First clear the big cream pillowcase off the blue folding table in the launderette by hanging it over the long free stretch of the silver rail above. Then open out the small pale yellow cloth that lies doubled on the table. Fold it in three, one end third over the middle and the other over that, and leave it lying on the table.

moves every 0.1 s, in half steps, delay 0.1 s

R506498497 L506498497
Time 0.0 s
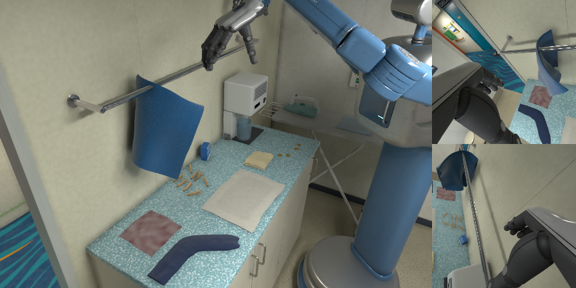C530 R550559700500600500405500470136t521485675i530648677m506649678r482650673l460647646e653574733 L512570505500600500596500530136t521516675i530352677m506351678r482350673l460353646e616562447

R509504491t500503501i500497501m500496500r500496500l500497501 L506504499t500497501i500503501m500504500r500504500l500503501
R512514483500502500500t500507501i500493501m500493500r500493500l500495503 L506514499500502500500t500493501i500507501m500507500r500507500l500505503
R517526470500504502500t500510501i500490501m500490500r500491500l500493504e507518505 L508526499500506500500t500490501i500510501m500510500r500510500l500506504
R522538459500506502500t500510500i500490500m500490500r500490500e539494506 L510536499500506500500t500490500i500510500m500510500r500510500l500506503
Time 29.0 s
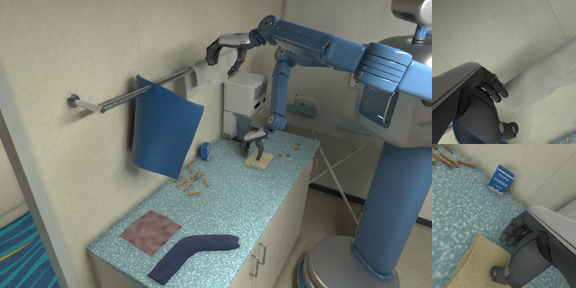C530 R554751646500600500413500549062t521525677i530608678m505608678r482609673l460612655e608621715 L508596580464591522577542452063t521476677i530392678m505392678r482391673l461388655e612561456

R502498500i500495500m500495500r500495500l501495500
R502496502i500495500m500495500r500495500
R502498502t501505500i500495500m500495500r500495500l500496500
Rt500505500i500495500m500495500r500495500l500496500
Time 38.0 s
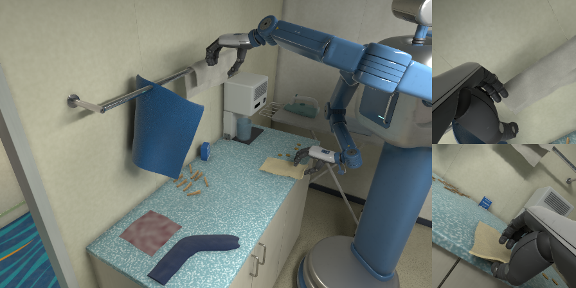C530 R620747607449581531431441541046t521532677i530600678m505600678r482601673l461604655e686698686 L508596580464591522577542452063t521476677i530392678m505392678r482391673l461388655e612561456

R513500492508500515500e530510479
R513504494508500515500e530508482
R508510497508500515500e528508481
R504518500510500515500e524508479
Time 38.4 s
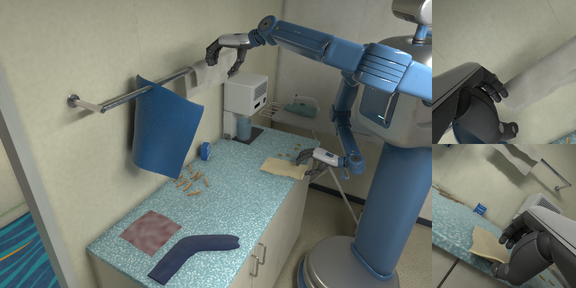C530 R621748606441573535438432538046t521532677i530600678m505600678r482601673l461604655e692699682 L508596580464591522577542452063t521476677i530392678m505392678r482391673l461388655e612561456

R500522500510500513500e522508479
R500524500510500513500e520508480
R500524500508500515500e520508478
R500524502508500515500e520508478
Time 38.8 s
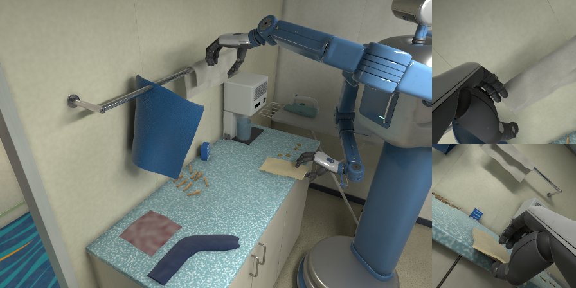C530 R620752606434564540445423533046t521532677i530600678m505600678r482601673l461604655e697701677 L508596580464591522577542452063t521476677i530392678m505392678r482391673l461388655e612561456

R500522502508500513500e520508480
R500518500507500509500e518508480
R502510500e511504489
hold
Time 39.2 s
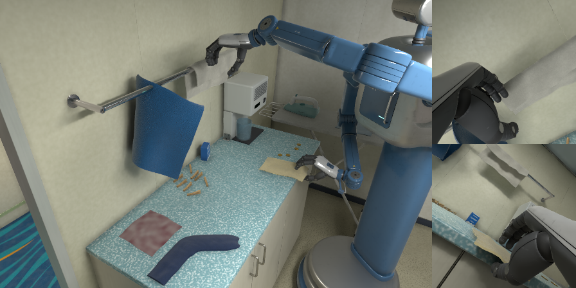C530 R619756607430557542451418530046t521532677i530600678m505600678r482601673l461604655e701702673 L508596580464591522577542452063t521476677i530392678m505392678r482391673l461388655e612561457

hold
hold
R506498501500496500500t500506500i500496500m500496500r500497500l500496500e509496505
R513496505500494502500t500508500i500495500m500494500r500495500l500494500e519490510
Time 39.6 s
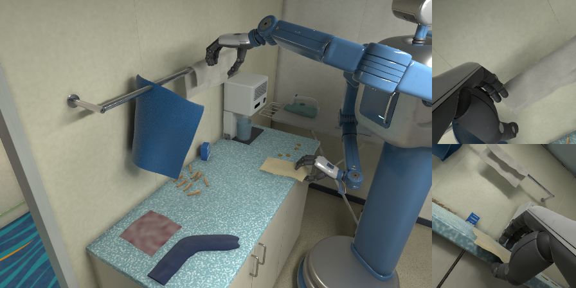C530 R619756607430558542450418530044t521534677i530599678m505599678r482600673l461603655e701702674 L508596580464591522577542452063t521476677i530392678m505392678r482391673l461388655e612561457

R517496508500492502500i500495500r500495500e524484515
R519494508500492500500t500506500i500494500m500494500r500495500l501495500e524484515
R515492508500494500500t500505500i500495500m500494500r500495500l501495500e524484513
R513492507500494500500t500505500i500494500m500494500r500495500l500495500e525488509
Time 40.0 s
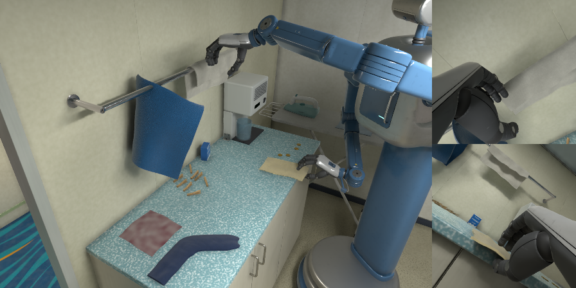C530 R622755609428558538449418527027t522543677i530592678m505591678r482593673l461595655e707699677 L508596580464591522577542452063t521476677i530392678m505392678r482391673l461388655e612561456

R506492503t500505500i500494500m500494500r500495500l500496500e523490503
R504494500t500505500i500494500m500494500r500495500l500496500e524494495
R502490498t500505500i500494500m500494500r500495500l500495500e523496491
R504492500t500505500i500494500m500494500r500495500l500496500e523496491
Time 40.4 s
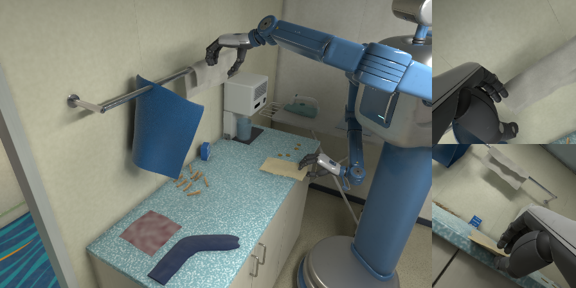C530 R623754609427558537448418526013t522549677i530584678m505583678r482587673l461589655e712697677 L508596580464591522577542452063t521476677i530392678m505392678r482391673l461388655e612561456

R504490502t499505500i500494500m500494500r500495500l500496500e523496491
R502490500500500502500t499505500i500494500m500494500r500495500l500496500e521496492
Rt500505500i500494500m500494500r500495500l500496500e513498492
Rt500506499i500493499m500494499r500495500l500495500
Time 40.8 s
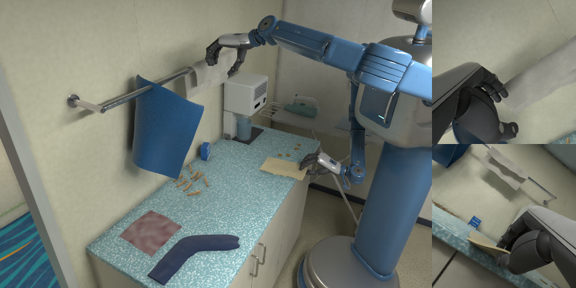C530 R623753609427558537449418526003t521553678i530578679m505576679r482580673l461584655e716696676 L508596580464591522577542452063t521476677i530392678m505392678r482391673l461388655e612561456

Rt500508499i500492499m500493499r500495500l500495500
Rt500507498i500495498m500497499r500493500l500494500
Rt500513496i499492497m501496498r500493500l500492500
Rt501518495i499490497m501494498
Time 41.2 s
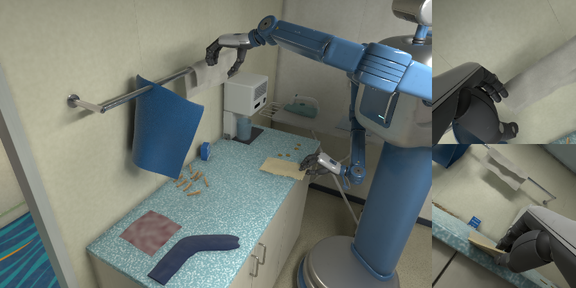C530 R623753609427557537449418526001t521550679i530573679m505574679r482572673l460576655e716695676 L508596580464591522577542452063t521476677i530392678m505392678r482391673l461388655e612561457

Rt501520494
Rm500494497
hold
Rt501519495
hold
R500496500498500496500
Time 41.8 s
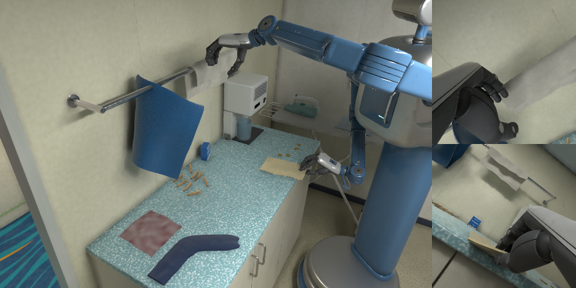C530 R623753609427557537449418526001t522552679i530575680m505573679r482570673l461573655e716695676 L508596580464591522577542452063t521476677i530392678m505392678r482391673l461388655e612561456

R498492500495500491500
R494486505492500483500
R491482507490500479500
R489482507487500475500
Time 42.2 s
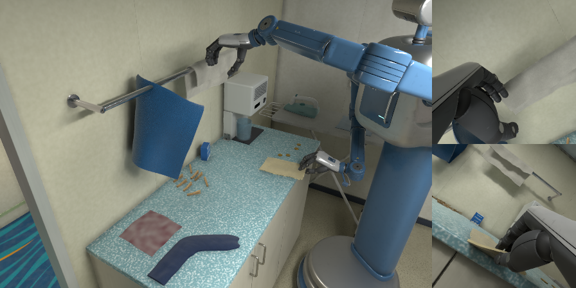C530 R622751610434567534441426530001t522552679i530575680m505573679r482570673l461573655e717693679 L508596580464591522577542452063t521476677i530392678m505392678r482391673l461388655e612561456

R489482507485500474500
R489480505485500472500
R487478508487500471500
R487480506487500473500
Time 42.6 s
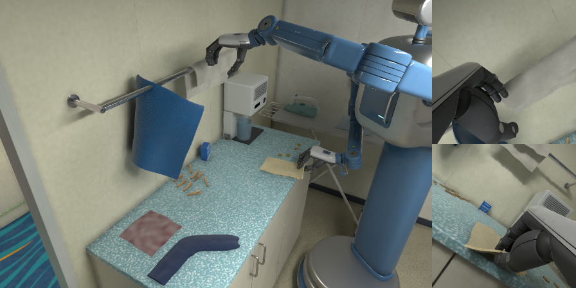C530 R620749611449582526427443537001t522552679i530575679m505573679r482570673l461573655e717689685 L508596580464591522577542452063t521476677i530392678m505392678r482391673l461388655e612561456

R487480508485500474500
R487482508485500474500m501494498e481492524
R487484508485500474500e476494523
R485488508487500473500e472498519
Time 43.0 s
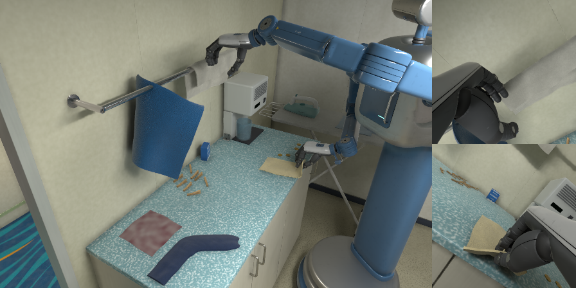C530 R618746612466592517418462542001t522551679i530575679m505572679r482570673l461573655e714687690 L508596580464591522577542452063t521476677i530392678m505392678r482391673l461388655e612561456

R483490510487500471500t501520494
R481492510485500472500
R479492510485500472500i499490497
R481494510487500473500
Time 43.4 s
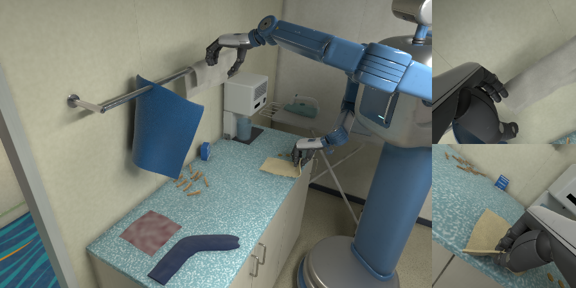C530 R615746614486599507412484545001t522551679i530574679m506572679r482570673l461573655e709686694 L508596580464591522577542452063t521476677i530392678m505392678r482391673l461388655e612561456

R481494508487500473500
R481496510487500471500
R481494510485500472500e451502516
R481496510485500472500e449502514
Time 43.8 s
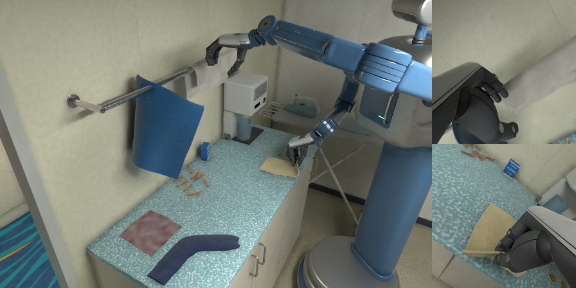C530 R611745615506600497411506545001t522550679i530572679m506572679r482570673l461573655e701686697 L508596580464591522577542452063t521476677i530392678m505392678r482391673l461388655e612561456

R481498510487500473500e453502511
R483500508487500475500e456504505
R485506508487500475500
R485508508487500477500
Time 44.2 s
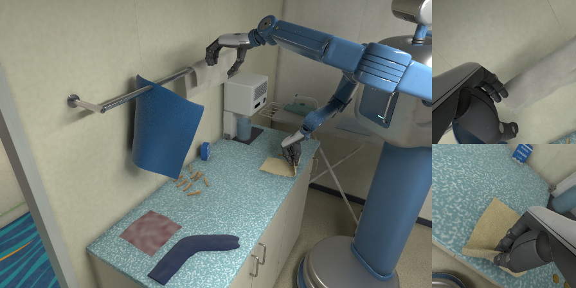C530 R608746616524596487414527544001t522550679i530572679m506572679r482570673l461573655e693686699 L508596580464591522577542452063t521476677i530392678m505392678r482391673l461388655e612561456

R485508508489500477500
R485510508489500477500
R485510508489500477500
R485512508487500477500
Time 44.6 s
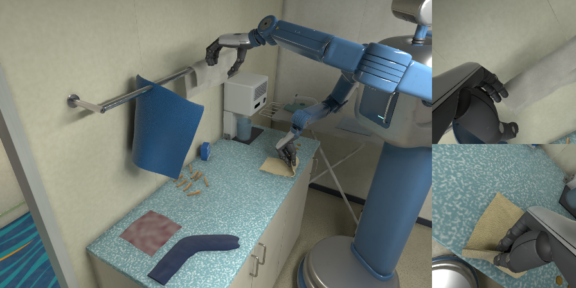C530 R606748618539590480420544541001t522550679i530572678m506571679r482570673l461573655e687688699 L508596580464591522577542452063t521476677i530392678m505392678r482391673l461388655e612561456

R485510508488500479500
R489508507490500483500
R493504505495500489500
hold
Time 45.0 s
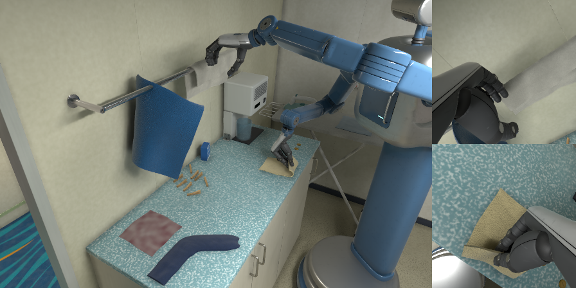C530 R603749619550582474427557537001t522550679i530572678m506571679r482570673l461573655e683689698 L507596580464591522577542452063t521476677i530392678m505392678r482391673l461388655e612561456

R500498500500500498500
hold
hold
hold
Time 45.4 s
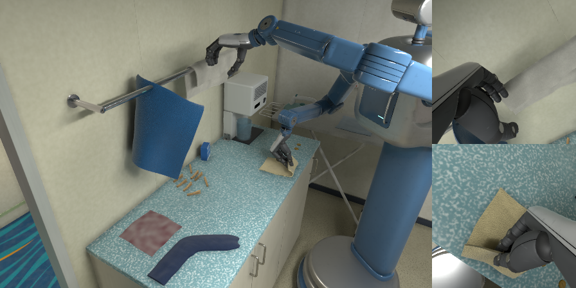C530 R603749619551582474427558537001t522550679i530572678m506571679r482570673l461573655e682689698 L508596580464591522577542452063t521476677i530392678m505392678r482391673l461388655e612561456

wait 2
R502498498
R500498500t500516495i500499499m500500498r500504500l500504500
R496498502t500506497i500509501m500507499r500510500l500508500
R493498505t500500498i500511500m500512500r500514500l500512500
R487498506t500498498i500514501m500511500
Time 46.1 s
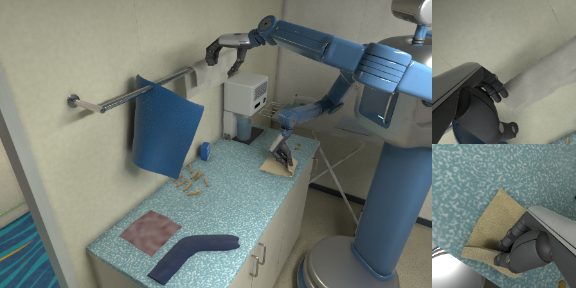C530 R602749620551582474427557537003t521551678i530574679m506576678r482577673l461579655e681689698 L508596580464591522577542452063t521476677i530392678m505392678r482391673l461388655e612561456

R483496508t500496499i500513499m500507500r500506500l500508500
R479494510500500502500i500504499l500504500
R477494513500500504500
R479492510503500508500
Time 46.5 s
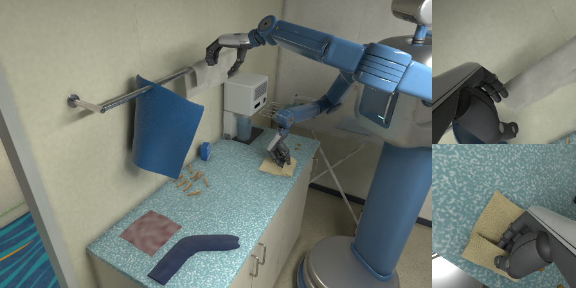C530 R598749622551582474427557537016t521548676i530586678m506585678r482585673l461588655e679689698 L508596580464591522577542452063t521476677i530392678m505392678r482391673l461388655e612561456

R485490510505500511500
R489490507508500513500m500499500
R491492505508500513500
R492492503508500513500
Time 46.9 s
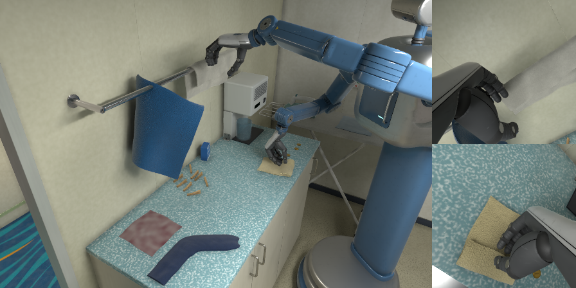C530 R594748624545586477423550539015t521548676i530585678m506585678r482585673l461588655e679688699 L508596580464591522577542452063t521476677i530392678m505392678r482391673l461388655e612561456

R496494502505500509500
R498494500503500506500
hold
hold
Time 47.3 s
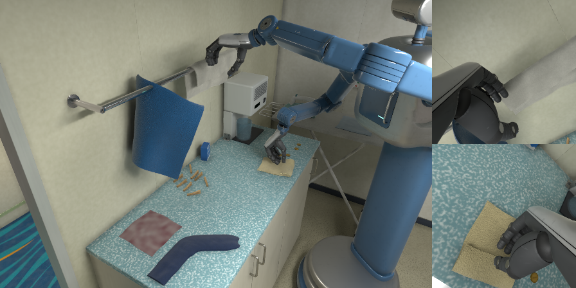C530 R592747625540590480420545540015t521548676i530585678m506584678r482585673l461588655e679687700 L508596580464591522577542452063t521476677i530392678m505392678r482391673l461388655e612561456

hold
R500498502503500506500t500496500i500504500m500504500r500504500l500504500
R492496503505500511500t500492500i500507500m500508500r500508500l500508500
R487494506510500517500t500490500i500510500m500511500r500510500l500510500
R481492506512500521500t500489500i500510500m500511500r500510500l500511500
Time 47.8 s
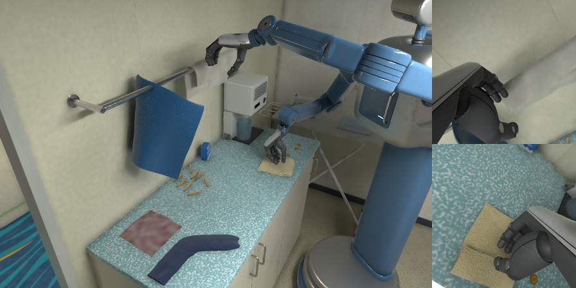C530 R591747625535592482418540541027t521542676i530591678m506590678r482591673l461594655e680687700 L508596580464591522577542452063t521476677i530392678m505392678r482391673l461388655e612561456

R477492509513500525500t500489500i500511500m500510500r500510500l500510500
R477494509513500525500t500489500i500511500m500510500r500511500l500510500
R477494509513500525500t500491500i500509500m500509500r500509500l500509500e504496504
R477494509513500525500e504498502
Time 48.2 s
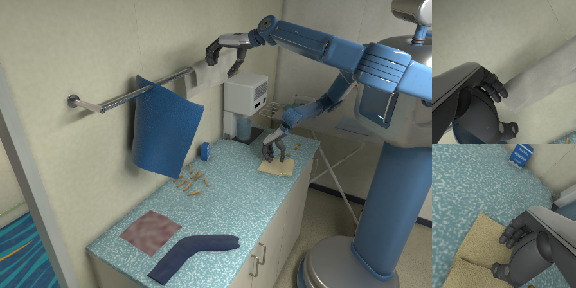C530 R585746628520597490413522544055t521529676i530605678m506604678r482605673l460608655e682686701 L508596580464591522577542452063t521476677i530392678m505392678r482391673l461388655e612561456

R479494508511500525500e506500499
R481496508511502525500e508504497
R485496506510502521500e506504495
R489496505508500515500e503504494
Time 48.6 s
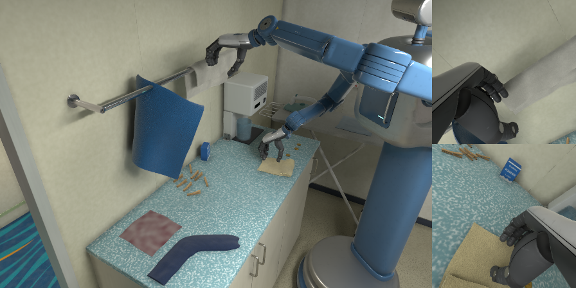C530 R579746630503600498411504546062t521525676i530608678m505608678r482609673l460612655e683686701 L508596580464591522577542452063t521476677i530392678m505392678r482391673l461388655e612561456

R494496503
hold
hold
hold
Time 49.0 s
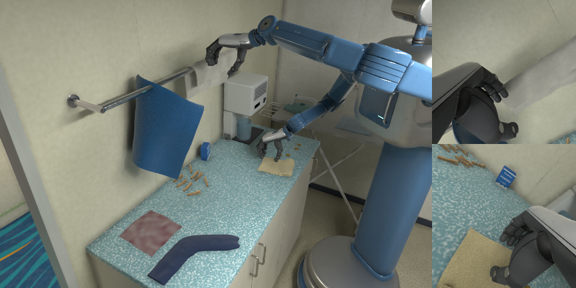C530 R577746631499600500411499545062t521525676i530608678m506608678r482609673l460612655e684686701 L508596580464591522577542452063t521476677i530392678m505392678r482391673l461388655e612561456

R496504496502496502500
R489510495502492502500
R483520496500488500500
R483526496500488500500
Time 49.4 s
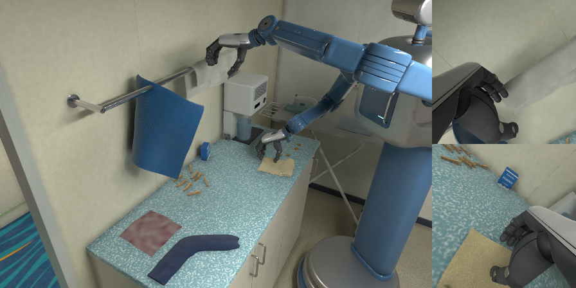C530 R575748630498600501409498541062t521525676i530608678m506608678r482609673l460612655e682686701 L508596580464591522577542452063t521476677i530392678m505392678r482391673l461388655e612561456

R490528497500492500500
R498522498
hold
R506504499
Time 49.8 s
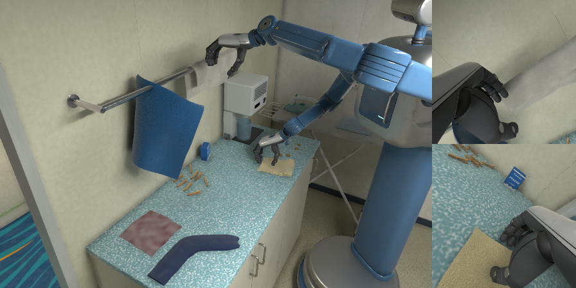C530 R573752630499600501407499538062t521525676i530608678m506608678r482609673l460612655e681686701 L508596580464591522577542452063t521476677i530392678m505392678r482391673l461388655e612561456

hold
Rt501499501
hold
Rt501504500i500496500m500497500r500496500l500496500
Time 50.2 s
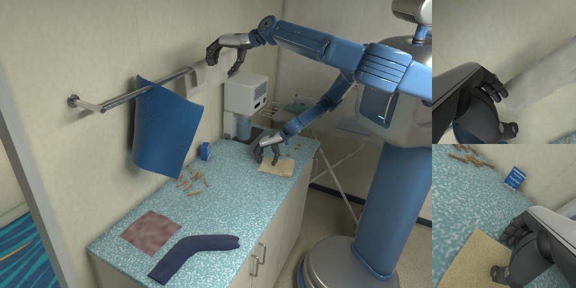C530 R574752630499600501407499538061t521525677i530608678m506608678r482609673l460612655e681686701 L508596580464591522577542452063t521476677i530392678m505392678r482391673l461388655e612561456

R504500500t501505500i500495500m500495500r500495500l500494500
Ri500495500r500495500
R502500500i500495500m500495500r500495500l501494500
Rt500504500i500495500m500495500r500495500l501494500
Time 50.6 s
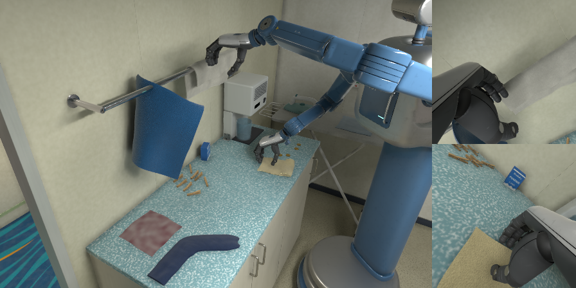C530 R574752630499600501407499538053t521528677i530602678m506603678r482602673l461605655e682686701 L508596580464591522577542452063t521476677i530392678m505392678r482391673l461388655e612561456

Ri500495500m500495500r500495500l500495500
Rt500505500i500495500m500495500r500495500l500495500
Rt500505500i500495500m500495500r500495500l500495500
Rt501506500i500495500m500495500r500495500l500495500
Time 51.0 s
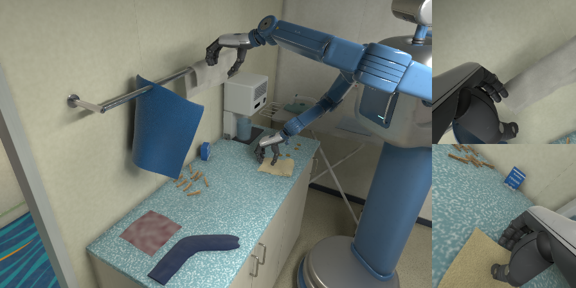C530 R574752630499600501407499538043t521531677i530596678m506596678r482596673l461598655e682686701 L508596580464591522577542452063t521476677i530392678m505392678r482391673l461388655e612561456

Rt501506500i500494500m500495500r500495500l500495500
Rt501507500i500494500m500495500r500495500l500495500
Rt500507500i500494500m500495500r500495500l500495500
Rt500507500i500494500m500495500r500495500l500495500
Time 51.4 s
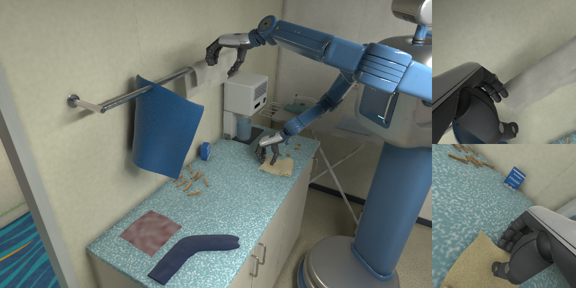C530 R574752630499600501407499538031t521536677i530588678m506590678r482589673l461591655e682686701 L508596580464591522577542452063t521476677i530392678m505392678r482391673l461388655e612561456

Rt500508499i500494499m500495500r500495500l500495500
Rt501508499i500494499m500495500r500495500l500495500
Rt501507500i500495500m500495500r500495500l500495500
Rt501506500m500495500r500495500l500495500
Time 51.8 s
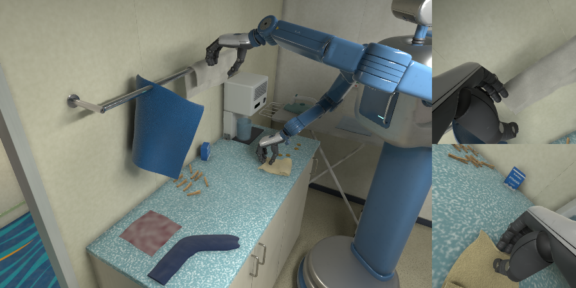C530 R574752630499600501407499538017t521543677i530581678m506583678r482583673l461585655e682686701 L508596580464591522577542452063t521476677i530392678m505392678r482391673l461388655e612561456

Rt500506500i500496500m500495500r500495500l500495500
Rt500508499i500495500m500495500r500495500l500495500
Rt500505500i500495500m500494500r500495500l500495500
Rt500502500i500494500m500494500r500495500l501495500
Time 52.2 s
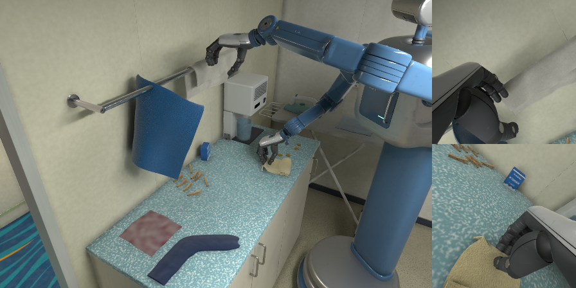C530 R574752630499600501407498538008t521547677i530577679m506577678r482576673l460578655e682686701 L508596580464591522577542452063t521476677i530392678m505392678r482391673l461388655e612561456

Rt500501499i500494499m500494499r500494500l501495500
Ri500494499m500494499
Rt500511498m500498499
Rt500517496i499494497m501498498
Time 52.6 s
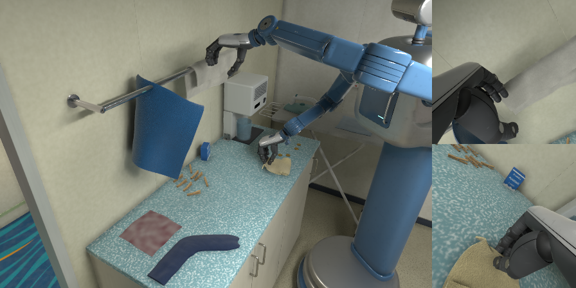C530 R573752630498600501407498538005t522546677i530572679m505572678r482570673l461573655e682686701 L508596580464591522577542452063t521476677i530392678m505392678r482391673l461388655e612561456

Rt501523494i499491496m501497498
Rt501521494m500495498
hold
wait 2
R508490497500500504500
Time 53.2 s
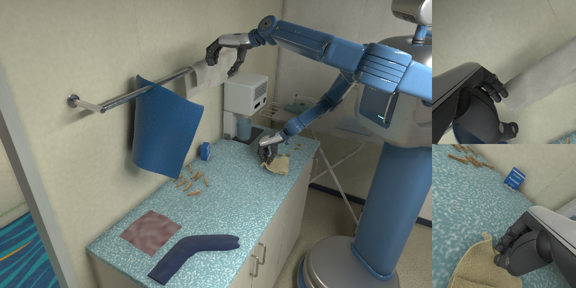C530 R573752630498600501407498538002t522551677i531575679m505574678r482570673l461573655e682686701 L508596580464591522577542452063t521476677i530392678m505392678r482391673l461388655e612561456

R512478497503500510500t500517495m501495498e507494505
R519466494506500513500t500516495i499490496
R523462491508500515500t500515496i499490497
R527468489508500517500
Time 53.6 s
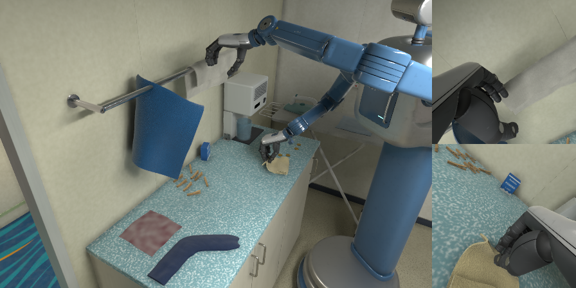C530 R576746629491599504408490538002t523551677i531575679m506574678r482570673l461573655e685685702 L508596580464591522577542452063t521476677i530392678m505392678r482391673l461388655e612561456

R529476487508500519500t500514496
R531484486508500521500
R531486486508500521500
R533490488508500521500
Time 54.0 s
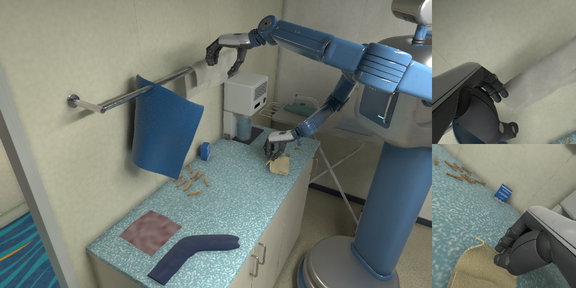C530 R580742627477597510410475536002t523551677i531575679m506574679r482570673l461573655e693685700 L508596580464591522577542452063t521476677i530392678m505392678r482391673l461388655e612561456

R533490488508500519500
R533494486508500519500
R529496487508500519500
R527504489508500519500e527504487
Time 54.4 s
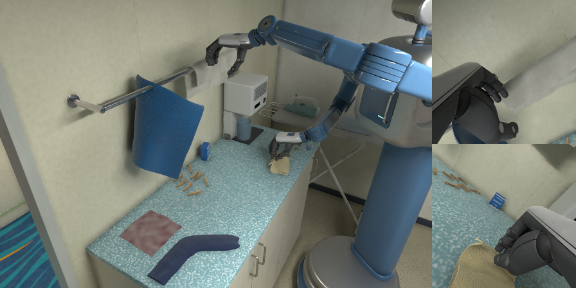C530 R586741625464592515415461535002t523551677i531575679m506574679r482570673l461573655e702686697 L508596580464591522577542452063t521476677i530392678m505392678r482391673l461388655e612561456

R525508491508500519500
R523512491508500519500
R523512489508500517500t500513496
R523512489508500517500
